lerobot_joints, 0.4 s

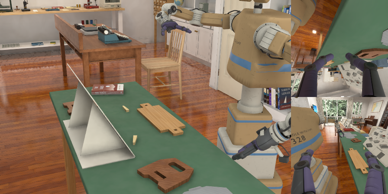R joints 86 52 -66 85 -64 67 138, 378 -171 336, -27 94 -19, 96 27 -4, 126, tips 0 -74 146, 0 74 147. L joints -66 63 65 75 -72 35 -75, 215 597 62, 56 -43 -71, 61 79 0, 29, tips 0 23 146, 0 -22 147. Torso joints 505. Base. Camera 509 1540 615, 2 -94 -35, -100 -2 0
{"right_j1.pos": 85.5, "right_j2.pos": 52.5, "right_j3.pos": -66.0, "right_j4.pos": 84.5, "right_j5.pos": -64.4, "right_j6.pos": 66.9, "right_j7.pos": 137.9, "right_grip.pos": 100, "right_thumb_x.pos": 0.0, "right_thumb_y.pos": -74.4, "right_thumb_z.pos": 146.1, "right_index_x.pos": 0.0, "right_index_y.pos": 73.6, "right_index_z.pos": 146.7, "left_j1.pos": -66.2, "left_j2.pos": 63.1, "left_j3.pos": 65.2, "left_j4.pos": 75.3, "left_j5.pos": -72.3, "left_j6.pos": 35.4, "left_j7.pos": -74.9, "left_grip.pos": 23, "left_thumb_x.pos": 0.0, "left_thumb_y.pos": 23.1, "left_thumb_z.pos": 146.2, "left_index_x.pos": 0.0, "left_index_y.pos": -22.2, "left_index_z.pos": 146.5, "t1.pos": 504.8, "forward.pos": 0.0, "left.pos": 0.0, "turn_left.pos": 0.0}

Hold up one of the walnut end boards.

{"right_j1.pos": 85.3, "right_j2.pos": 52.6, "right_j3.pos": -65.5, "right_j4.pos": 85.0, "right_j5.pos": -64.3, "right_j6.pos": 66.7, "right_j7.pos": 138.2, "right_grip.pos": 100, "right_thumb_x.pos": 0.0, "right_thumb_y.pos": -74.4, "right_thumb_z.pos": 146.1, "right_index_x.pos": 0.0, "right_index_y.pos": 73.6, "right_index_z.pos": 146.8, "left_j1.pos": -66.4, "left_j2.pos": 63.1, "left_j3.pos": 65.4, "left_j4.pos": 75.3, "left_j5.pos": -72.4, "left_j6.pos": 35.4, "left_j7.pos": -75.0, "left_grip.pos": 23, "left_thumb_x.pos": 0.0, "left_thumb_y.pos": 23.5, "left_thumb_z.pos": 146.4, "left_index_x.pos": 0.0, "left_index_y.pos": -22.1, "left_index_z.pos": 147.2, "t1.pos": 504.8, "forward.pos": -4.5, "left.pos": 12.1, "turn_left.pos": -2.2}
